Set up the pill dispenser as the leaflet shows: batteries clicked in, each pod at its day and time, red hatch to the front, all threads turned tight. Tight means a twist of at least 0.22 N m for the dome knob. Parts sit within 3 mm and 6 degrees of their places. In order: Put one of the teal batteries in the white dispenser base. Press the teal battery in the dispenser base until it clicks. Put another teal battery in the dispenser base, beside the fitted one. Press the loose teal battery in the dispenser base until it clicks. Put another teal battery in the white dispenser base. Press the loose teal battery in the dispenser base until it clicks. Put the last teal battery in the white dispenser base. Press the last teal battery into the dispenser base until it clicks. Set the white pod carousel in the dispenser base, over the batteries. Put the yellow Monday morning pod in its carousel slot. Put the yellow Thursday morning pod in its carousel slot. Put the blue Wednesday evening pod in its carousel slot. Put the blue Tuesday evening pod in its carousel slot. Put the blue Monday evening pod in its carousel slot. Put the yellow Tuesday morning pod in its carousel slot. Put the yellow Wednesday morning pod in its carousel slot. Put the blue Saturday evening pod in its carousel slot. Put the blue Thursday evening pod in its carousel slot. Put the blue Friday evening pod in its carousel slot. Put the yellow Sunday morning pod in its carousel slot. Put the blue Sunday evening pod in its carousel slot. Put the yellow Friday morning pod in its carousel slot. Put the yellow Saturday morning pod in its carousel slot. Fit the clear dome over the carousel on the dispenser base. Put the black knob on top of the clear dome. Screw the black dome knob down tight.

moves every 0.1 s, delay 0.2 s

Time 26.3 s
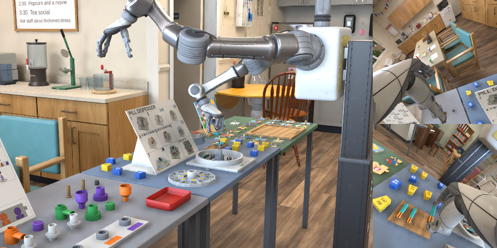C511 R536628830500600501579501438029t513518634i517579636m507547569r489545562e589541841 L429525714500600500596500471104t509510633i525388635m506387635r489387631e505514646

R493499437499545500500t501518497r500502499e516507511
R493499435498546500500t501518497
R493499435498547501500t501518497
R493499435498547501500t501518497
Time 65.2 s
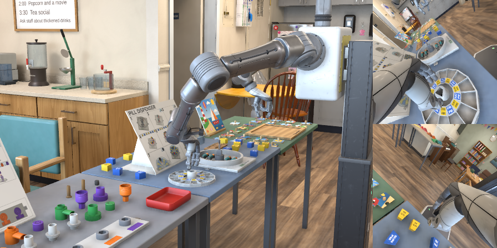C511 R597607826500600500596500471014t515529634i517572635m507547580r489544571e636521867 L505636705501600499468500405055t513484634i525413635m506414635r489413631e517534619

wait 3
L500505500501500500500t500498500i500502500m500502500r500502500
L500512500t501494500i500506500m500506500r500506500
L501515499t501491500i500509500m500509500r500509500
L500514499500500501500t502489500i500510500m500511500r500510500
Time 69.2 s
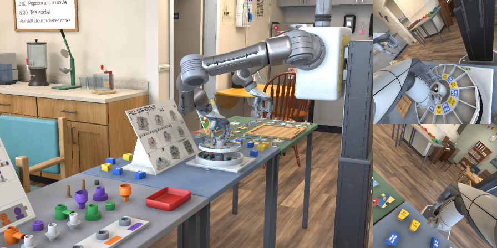C511 R597607827500600500596500471014t515529634i517572635m507547580r489544571e636520867 L538626768500600500407500464031t515473634i525426635m507426636r489432631e507539686

Lt502478494
Lt502478494
Lt502478494
Lt502478494
L501499499t502478494
Lt502478494
L500499498t502478493
Lt502478493
Lt502478494
Lt502478494
Lt502478494
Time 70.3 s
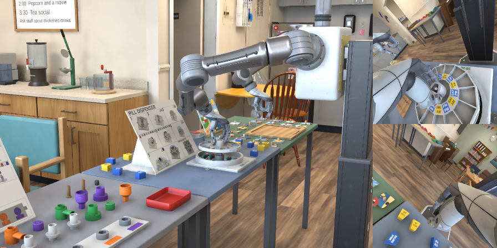C511 R597607827500600500596500471014t515529634i517572635m507547580r489544571e636520867 L537626768500600500407500464031t515473634i526426635m507426636r489432631e507539686

Lt502478494
L500500498500499501500t502478494
Lt502478494
L500500498500499500500t502478494
L501502499t502478494
L501504499t502478494
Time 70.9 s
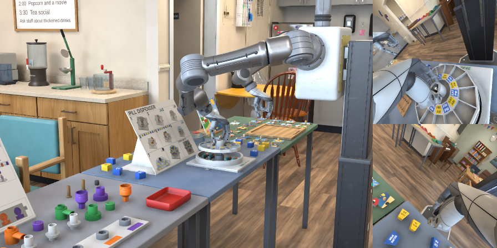C511 R597607827500600500596500471014t515529634i517572635m507547580r489544571e636520867 L537626768500600500407500463031t515473634i526426635m507426636r489432631e507539686

L501504499t502478494
L500504498t502478494
L500505498t502478494
L501505498t502478494
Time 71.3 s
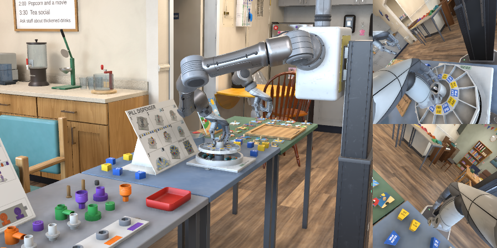C511 R597607827500600500596500471014t515529634i517572635m507547580r489544571e636520867 L537628768500600500407500463031t515473634i526426635m507426636r489432631e507540686

L501504499t502478494
L500504499t502478494
L500505499t502478494
L501505498t502478494
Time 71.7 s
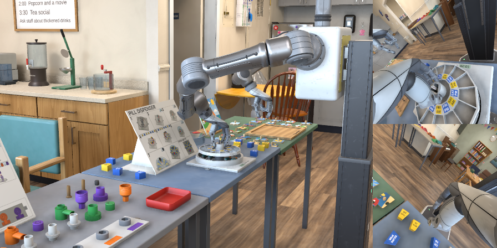C511 R597607827500600500596500471014t515529634i517572635m507547580r489544571e636520867 L537631768500600500407500463031t515473634i526426635m507426636r489432631e508542687

L501505498t502478494
L501504499t502478494
L501504499t502478494
L501503498t502478494
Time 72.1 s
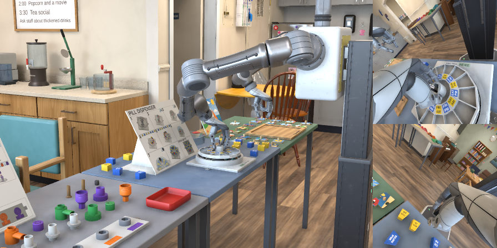C511 R597607827500600500596500471014t515529634i517572635m507547580r489544571e636520867 L537633768500600500407500463031t515473634i526426635m507426635r489432631e508543687

L500502498t502478494
Lt502478494
Lt502478494
Lt502478494
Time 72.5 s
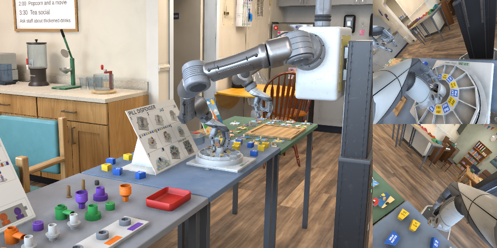C511 R597607827500600500596500471014t515529634i517572635m507547580r489544571e636520867 L537635768500600500407500463031t515473634i526426635m507426635r489432631e508545687

Lt502478494
Rt499496500i499504500 Lt501489498i499507499m500504499
Rt499493500i500508500 Lt500499500i500501500m500501500
Rt499490500i500510500 Lt500501500i500499500m500499500r500499500
Rt498489500i500511500
L500500499t500501500i500499500m500499500r500498500
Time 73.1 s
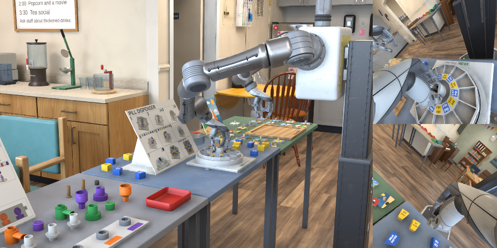C511 R597607827500600500596500471021t514525634i516577635m507547581r489544571e636521867 L537635768500600500407500463033t515474634i526426636m507425636r489432631e508545687

Rt499495500 Li500499500m500499500r500498500
Ri500502500 L501495499t499505500i500495500m500495500r500494500
L501487499t499508500i499491500m500492500r500489500
L501476498t499508500i499491500m500491500r500485500e495482499
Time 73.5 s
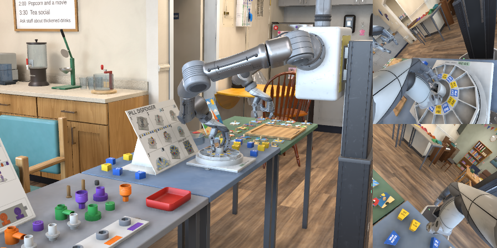C511 R597607827500600500596500471035t513516634i516586635m507547581r489544571e636521867 L537635768500600500407500463035t514475634i526424636m507424636r489430631e509545687

L501465497m500495500
R501502498 L499455487
R501508498 L498450471500500500500
R500517498 L496450453
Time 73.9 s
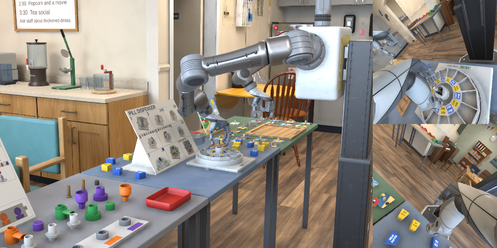C511 R597607827500600500596500471036t513515634i516587635m507547581r489544571e636521867 L537623767500600500407500463053t513483634i525414636m507414636r489414631e505533684

R500527498 L495454438
R500535498 L495464431
R500539498 L495477430
R500540499 L495490431
